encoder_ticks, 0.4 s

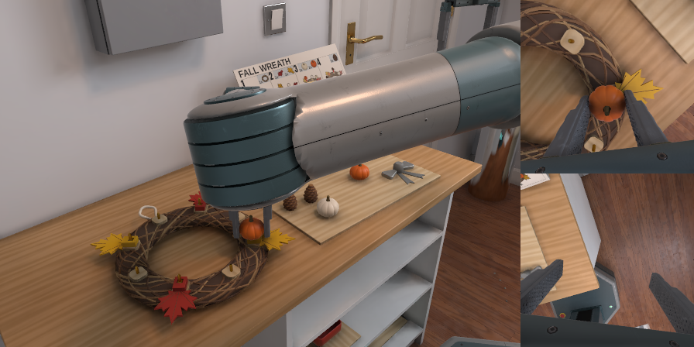R joints 98 55 -81 118 -78 101 -96, 512 -288 281, -1 0 -100, -34 -94 0, 128. L joints 78 84 -93 120 81 -77 1, 430 491 66, 0 0 -100, -59 -81 0, 50. Torso joints 689. Base. Camera -156 850 576, 73 -48 -49, -57 -82 -5
3166,2672,1123,3389,1157,3203,960,128,2931,3003,988,3414,2964,1170,2064,50,689,0,0,2048

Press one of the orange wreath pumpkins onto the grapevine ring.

3165,2672,1122,3389,1156,3202,960,128,2932,3003,989,3416,2966,1168,2065,71,689,0,0,2048
